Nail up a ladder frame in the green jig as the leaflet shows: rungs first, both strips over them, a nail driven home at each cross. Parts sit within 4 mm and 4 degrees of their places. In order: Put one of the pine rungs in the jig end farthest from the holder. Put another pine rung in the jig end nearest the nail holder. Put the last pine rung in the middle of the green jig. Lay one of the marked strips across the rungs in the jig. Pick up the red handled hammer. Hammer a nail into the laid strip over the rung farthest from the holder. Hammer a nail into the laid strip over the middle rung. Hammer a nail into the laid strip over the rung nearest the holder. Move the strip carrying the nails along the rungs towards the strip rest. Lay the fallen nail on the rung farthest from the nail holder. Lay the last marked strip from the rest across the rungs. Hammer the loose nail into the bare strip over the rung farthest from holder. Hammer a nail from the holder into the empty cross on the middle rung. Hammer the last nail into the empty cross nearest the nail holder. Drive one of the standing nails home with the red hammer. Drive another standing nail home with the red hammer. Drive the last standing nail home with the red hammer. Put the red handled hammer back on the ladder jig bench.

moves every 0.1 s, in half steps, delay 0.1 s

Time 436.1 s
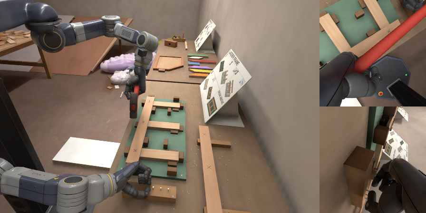C533 R499635338588547492510500600001t517535607i518559608m506544574r490540566l478539560e381623334 L466598416421556477439425526000t535435602i521458564m506460564r490463560l478466557e440545497

Lm499499498
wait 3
R504502498
R510504498 Lm500499498
R510502498
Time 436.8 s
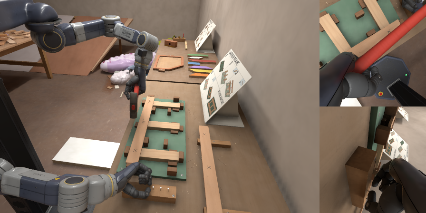C533 R499635338588547492510500600001t517535607i518559608m506544574r490540566l478539560e382623334 L466598416421556477439425526000t535435602i521458564m505460564r490463560l478466557e440545497

R507500498
Lm501498498
hold
hold
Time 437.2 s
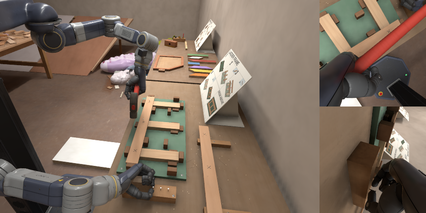C533 R501636338588547492510500600001t517535607i518559608m506544574r490540566l478539560e383623333 L466598416421556477439425526000t535435602i521458564m506460564r490463560l478466557e440545497

Rt500504500i500495500
hold
Ri500495500
Rt500502500i500495500
Rt500503500 Lm499499498
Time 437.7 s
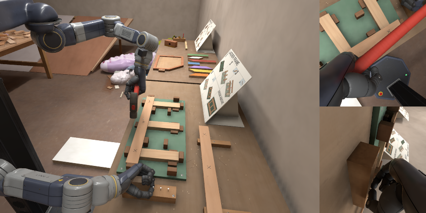C533 R501636338588547492510500600000t517539607i519554608m506544574r490540566l478539560e383623333 L466598416421556477439425526000t535435602i521458564m506460564r490463560l478466557e440545497

Rt500504500i500498500
Rt500500499i500499499 Ll500493491
Rt501501498i501497498m500500499r500500498l501500498
Rm500500497r500500497l501500497
